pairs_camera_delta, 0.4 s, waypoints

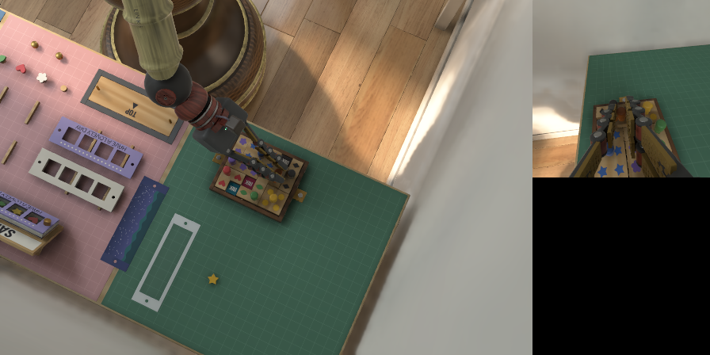R 16 -17 1277, 67 53 52, -51 84 -20, 14. Base. Camera 1310, 1 -22 -98

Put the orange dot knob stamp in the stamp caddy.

position x=+0 y=+3 z=+13 rotation rx=+0.0 ry=+0.0 rz=+0.0 grip=-14 | base forward=+0 left=+0 turn_left=+0.0
